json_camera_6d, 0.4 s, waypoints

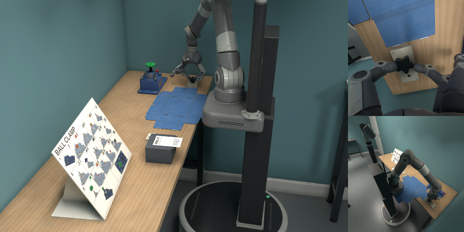R 107 -222 2436, 1 89 45, -86 -22 46, 38, tips 0 -33 159, 30 120 161, 0 28 160, -30 121 161. Base. Camera 953, -1 -89 -45
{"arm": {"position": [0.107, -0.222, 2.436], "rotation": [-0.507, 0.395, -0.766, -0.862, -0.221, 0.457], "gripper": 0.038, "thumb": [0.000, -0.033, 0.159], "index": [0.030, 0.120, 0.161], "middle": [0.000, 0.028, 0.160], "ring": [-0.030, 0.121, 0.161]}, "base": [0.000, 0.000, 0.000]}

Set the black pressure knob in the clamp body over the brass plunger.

{"arm": {"position": [0.107, -0.227, 2.434], "rotation": [-0.507, 0.396, -0.766, -0.862, -0.222, 0.456], "gripper": 0.022, "thumb": [0.000, -0.022, 0.155], "index": [0.030, 0.108, 0.170], "middle": [0.000, 0.014, 0.154], "ring": [-0.030, 0.108, 0.170]}, "base": [0.000, 0.000, 0.000]}
